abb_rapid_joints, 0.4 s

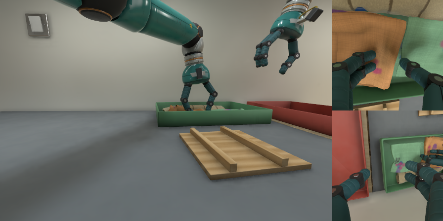R joints 114 66 -44 53 92 -114 -78, 628 -337 178, -2 27 -96, -10 96 27, 59, tips 0 -39 146, 12 38 147, -12 38 147. L joints 129 8 -80 22 -77 85 -43, 640 -116 36, 1 -17 -99, 10 -98 17, 39, tips 0 29 145, 12 -27 147, -12 -28 147. Torso joints 316. Base. Head 0 10. Camera 180 0 113, 98 0 -18, 0 -100 0
T_ROB_R: MoveAbsJ [113.7,66.2,-43.7,53.1,92.2,-113.7,-77.9], vmax, fine, tool0;
T_ROB_R: g_MoveTo 59.4;
T_ROB_R: Set_thumb [0.0,-38.9,145.6];
T_ROB_R: Set_index [11.5,37.6,146.8];
T_ROB_R: Set_middle [-11.5,37.6,146.7];
T_ROB_L: MoveAbsJ [129.0,8.1,-79.5,21.8,-77.3,84.5,-43.5], vmax, fine, tool0;
T_ROB_L: g_MoveTo 39.4;
T_ROB_L: Set_thumb [0.0,29.0,145.4];
T_ROB_L: Set_index [11.5,-27.5,146.9];
T_ROB_L: Set_middle [-11.5,-27.6,146.8];
Set_torso [315.6];
Set_base [0.0,0.0,0.0];
Set_head [-0.1,10.1];

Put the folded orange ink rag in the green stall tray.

T_ROB_R: g_MoveTo 59.9;
T_ROB_R: Set_thumb [0.0,-39.2,145.6];
T_ROB_R: Set_index [11.5,37.9,146.8];
T_ROB_R: Set_middle [-11.5,38.0,146.8];
T_ROB_L: MoveAbsJ [130.4,10.3,-78.8,24.8,-76.6,85.4,-41.9], vmax, fine, tool0;
T_ROB_L: g_MoveTo 45.7;
T_ROB_L: Set_thumb [0.0,31.8,145.5];
T_ROB_L: Set_index [11.5,-31.0,146.9];
T_ROB_L: Set_middle [-11.5,-31.0,146.9];
Set_base [0.0,-0.1,0.0];
Set_head [0.0,10.1];
